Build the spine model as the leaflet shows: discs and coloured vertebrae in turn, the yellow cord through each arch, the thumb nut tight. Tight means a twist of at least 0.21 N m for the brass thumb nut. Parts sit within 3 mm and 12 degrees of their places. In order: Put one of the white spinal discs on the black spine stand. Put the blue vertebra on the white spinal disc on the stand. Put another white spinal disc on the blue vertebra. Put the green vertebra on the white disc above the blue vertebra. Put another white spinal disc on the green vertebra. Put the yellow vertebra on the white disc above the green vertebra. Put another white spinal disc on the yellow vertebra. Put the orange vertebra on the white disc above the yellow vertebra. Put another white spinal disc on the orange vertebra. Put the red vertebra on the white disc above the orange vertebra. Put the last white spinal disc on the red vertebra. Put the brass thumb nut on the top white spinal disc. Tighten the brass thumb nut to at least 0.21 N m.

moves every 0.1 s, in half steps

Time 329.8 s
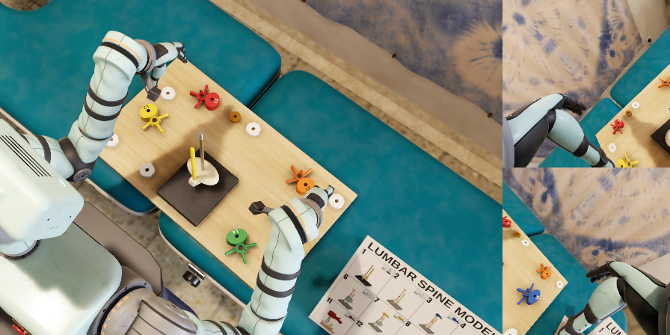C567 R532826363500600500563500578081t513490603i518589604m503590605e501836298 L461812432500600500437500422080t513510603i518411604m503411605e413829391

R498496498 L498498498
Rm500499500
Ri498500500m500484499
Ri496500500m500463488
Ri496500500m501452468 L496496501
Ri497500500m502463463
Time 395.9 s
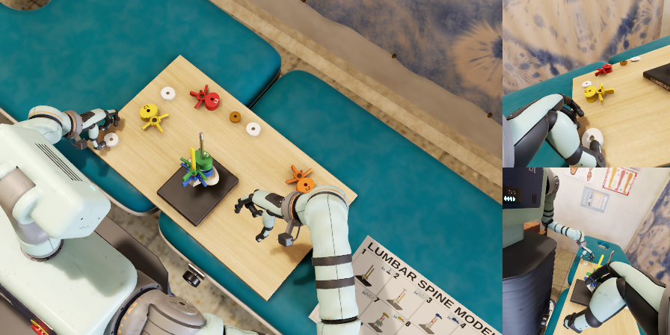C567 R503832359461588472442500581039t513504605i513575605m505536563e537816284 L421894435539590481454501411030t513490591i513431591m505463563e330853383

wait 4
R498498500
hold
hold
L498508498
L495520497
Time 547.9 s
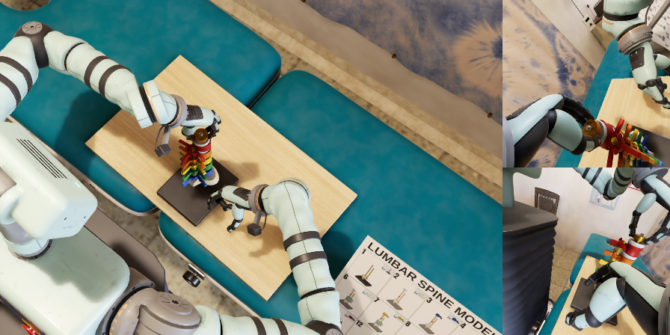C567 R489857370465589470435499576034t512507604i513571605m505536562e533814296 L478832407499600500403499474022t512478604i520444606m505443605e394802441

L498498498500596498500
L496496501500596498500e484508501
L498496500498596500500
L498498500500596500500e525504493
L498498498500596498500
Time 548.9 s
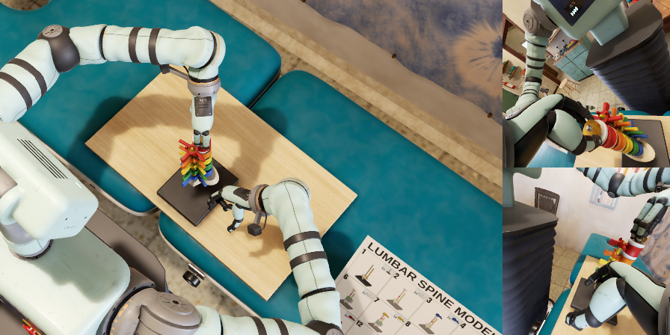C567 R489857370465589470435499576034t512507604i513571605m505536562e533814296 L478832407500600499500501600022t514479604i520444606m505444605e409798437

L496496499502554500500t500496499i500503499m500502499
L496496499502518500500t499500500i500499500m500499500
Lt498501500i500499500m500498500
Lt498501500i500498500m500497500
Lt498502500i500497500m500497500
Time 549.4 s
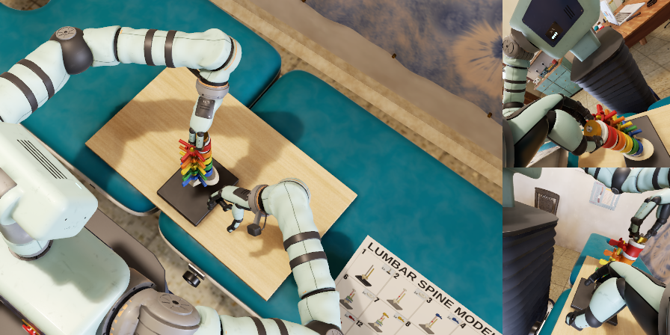C567 R489857370465589470435499576034t512507604i513571605m505536562e533814296 L478832407501600499525500597026t514481604i520442606m505442605e415795434

Lt499503500i500496500m500496500
Lt499503500
Lt500501500i500497500
hold
Lm501499500
hold
Lt499500500
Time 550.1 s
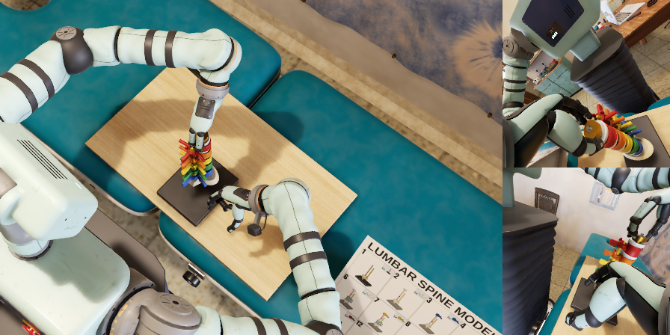C567 R489857370465589470435499576034t512507604i513571605m505536562e533814296 L478832407500600500524500597034t513484604i520437606m505437605e415795434

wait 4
L496500501
hold
hold
hold
L496498501500458500500
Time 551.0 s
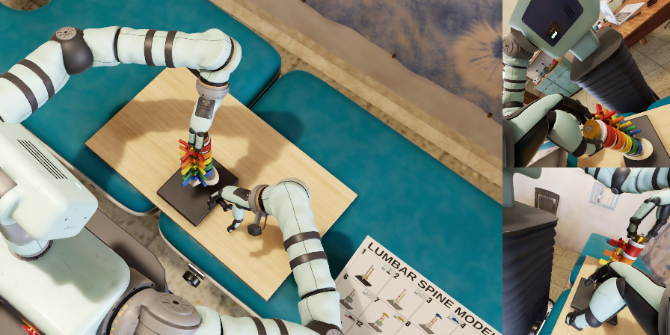C567 R489857370465589470435499576034t512507604i513571605m505536562e533814296 L478833408500600500524500597034t512484604i520437606m505437605e415795434

L496498501500414500500e438538525
L496498503500398500500
L496498503500404498500t500497500i500504500m500503500
L496496499498440498500t500495500i500506500m500505500
L498496498i500506500
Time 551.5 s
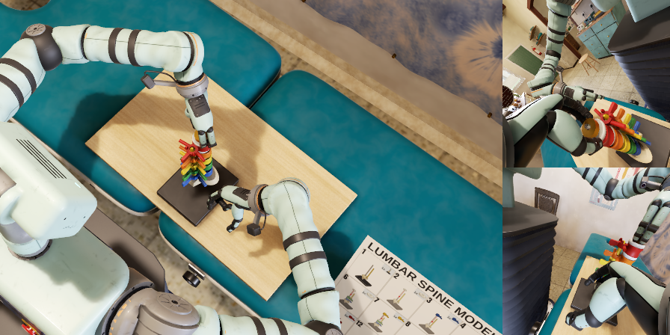C567 R488857370465589470435499576034t512507604i513571605m505536562e533815296 L478833408500600500450500587030t512482604i520440606m506439605e398802440

Lt500495500i500502500m500499500
Lt500496500m500499499
Lt501500500i499503499m500501500
Lt501491498i499508498m500507499
Lt502481494i498514496m499511497
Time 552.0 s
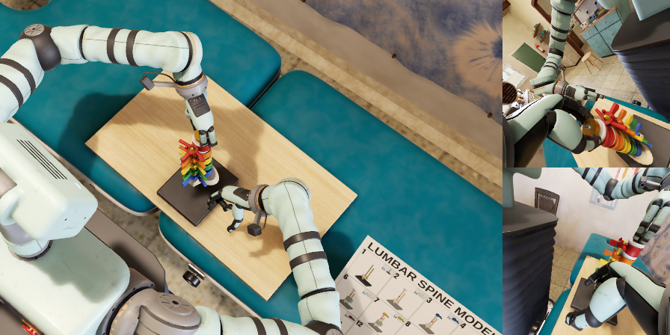C567 R489857370465589470435499576034t512507604i513571605m505536562e533815296 L478833408500600499449500586025t513478604i520441606m506440605e398803440

L498498498500502500500t502475490i498517495m499514495
L498498500500516500500
L498496500500530500500t501482494i498512497m500509497
L500496500502536500500t501483495
L500498500502536500500t500482494i498513496
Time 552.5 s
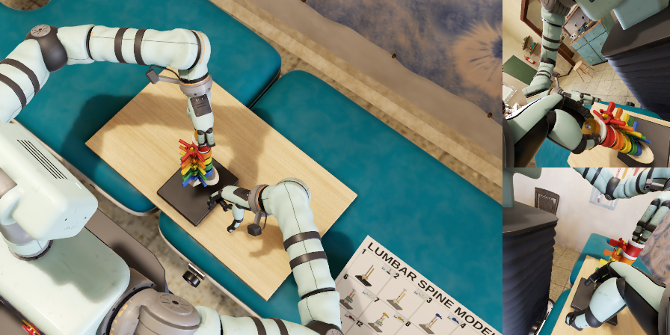C567 R489857370465589470435499576034t512507604i513571605m505536562e533815296 L478833408500600500466500594022t515477604i521442606m505443605e402801439

L498496498500536500500t499483494m500508497
L498496498500538500500t498480493i498514496m500509497
L498498500500538500500t498477492i498515496m500510497
L498496500500538500500t498475490i497516495m500511496
L500496498502538500500
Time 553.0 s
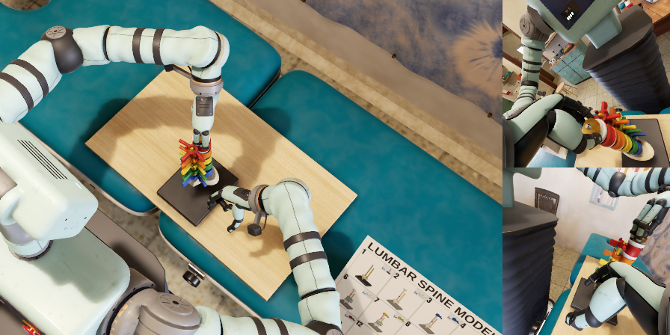C567 R489857370465589470435499576034t512507604i513571605m505536562e533815296 L478833408500600499501501600021t515477604i521443606m504443605e410798436

L500498498502534500500
L498496498500522500500
hold
Lt496475491
hold
hold
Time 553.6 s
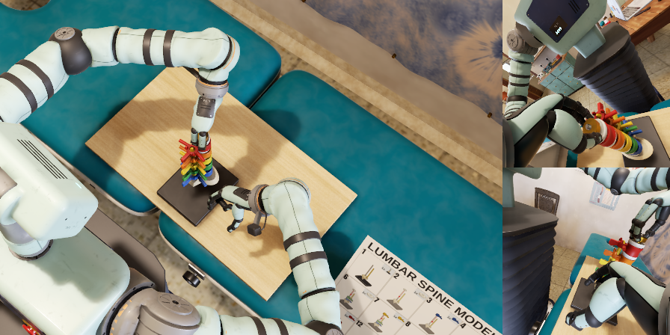C567 R489857370465589470435499576034t512507604i513571605m505536562e533815296 L478833408500600499518501598021t516477604i520443606m504444605e414796435

Lt495475490m501510496
hold
L500496498
hold
Lt494475490
hold
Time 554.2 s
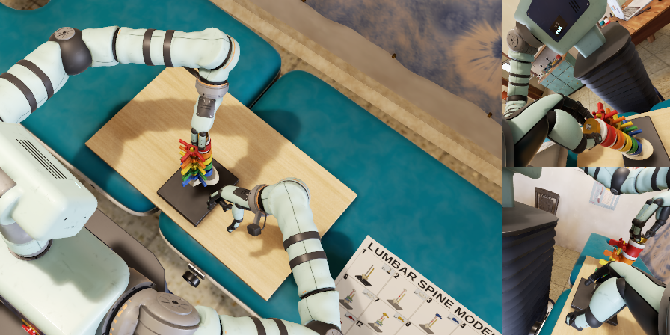C567 R489857370465589470435499576034t512507604i513571605m505536562e533815296 L478833408500600500518501598021t515477604i520443606m505443605e414796435

hold
Lt496487496i499508498m500505498
Lt501500500i500501500m500501500
Lt500501500i500499500m500499500
Lt500501500i500498500m500498500
Lt499501500i500498500m500498500
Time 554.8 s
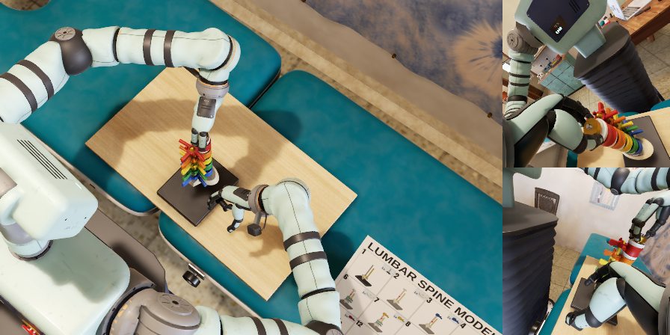C567 R489857370465589470435499576034t512507604i513571605m505536562e533815296 L479833408500600500518500598026t516480605i520440606m505442605e414796434

Lt499502500i500497500m500497500
Lt498505500i500496500m500496500
Lt497505500i500498500
Lt498503500i500499499m501498500
hold
hold
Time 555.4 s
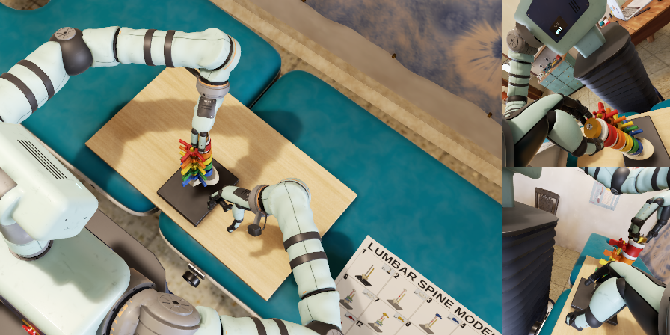C567 R489857370465589470435499576034t512507604i513571605m505536562e533815296 L479833408500600500518500598034t513484605i520437605m505438605e414796434

hold
L494498501500468500500
L492496500500438500500
L492496500500428498500
L494498501500426498500
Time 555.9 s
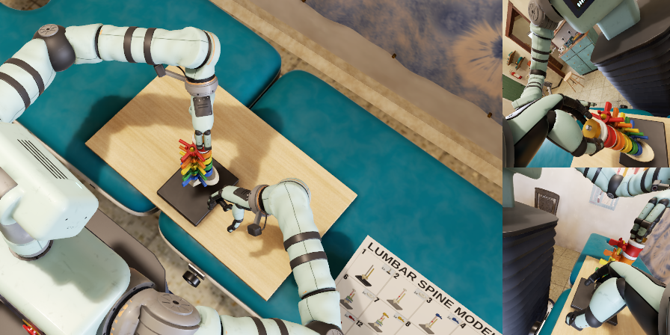C567 R489857370464589470435499576034t512507604i513571605m505536562e533815296 L478833408500600500474500597034t513484605i520437605m506438605e405800438

L498498500500428498500e447524513
L498498498500434498500t499496500i500502500m500503500
L498498498498458500500t499494500i500504500m500505500
Li500504500m500505500
Lt500495500i500504500m500505500
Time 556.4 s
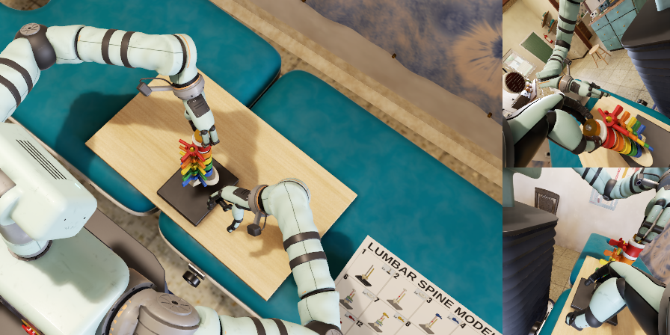C567 R489857370465589470435499576034t512507604i513571605m505536562e533814296 L478833408500600499439500579026t513480605i520440605m506441605e396803441

Lt500499500i500504500m499500500
Li499500500m500501499
Lt501488497i499504499m500505498
Lt502478493i499509498m500510496
L498496500502502498500
L498496498502514500500i499510498m499510497
L500496498500528500500
